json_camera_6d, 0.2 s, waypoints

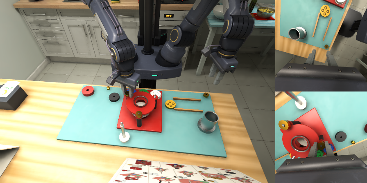R -44 8 700, 2 68 73, -87 -35 36, 25. L 333 -58 659, 3 68 73, -12 -72 68, 37. Base. Camera 1495, -3 -68 -73
{"right": {"position": [-0.044, 0.008, 0.700], "rotation": [-0.499, 0.643, -0.581, -0.866, -0.351, 0.356], "gripper": 0.025}, "left": {"position": [0.333, -0.058, 0.659], "rotation": [-0.993, 0.103, -0.062, -0.117, -0.724, 0.679], "gripper": 0.037}, "base": [0.000, 0.000, 0.000]}

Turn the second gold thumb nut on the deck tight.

{"right": {"position": [-0.043, 0.007, 0.700], "rotation": [-0.995, 0.087, -0.047, -0.096, -0.730, 0.677], "gripper": 0.014}, "left": {"position": [0.332, -0.060, 0.658], "rotation": [-0.993, 0.102, -0.058, -0.114, -0.724, 0.680], "gripper": 0.037}, "base": [0.000, 0.000, 0.000]}
